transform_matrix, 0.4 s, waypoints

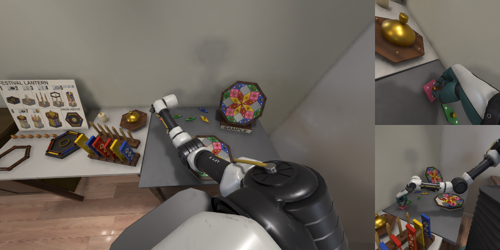R 671 -250 810, 3 0 -100, 100 0 3, 0, tips 15 37 124, 16 59 125, 6 44 68, -10 40 60, -21 40 55. Base. Camera 79 -47 1435, 53 -37 -76, -55 -84 2
matrix: -0.001 1.000 0.030 0.671 1.000 0.001 -0.002 -0.250 -0.002 0.030 -1.000 0.810; gripper: 0.000; thumb: 0.015 0.037 0.124; index: 0.016 0.059 0.125; middle: 0.006 0.044 0.068; ring: -0.010 0.040 0.060; little: -0.021 0.040 0.055
base: 0.000 0.000 0.000

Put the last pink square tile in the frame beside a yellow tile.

matrix: -0.001 0.999 0.033 0.659 1.000 0.001 -0.004 -0.252 -0.004 0.033 -0.999 0.847; thumb: 0.016 0.046 0.121; index: 0.017 0.051 0.123; middle: 0.007 0.044 0.064; ring: -0.010 0.041 0.057; little: -0.021 0.041 0.052
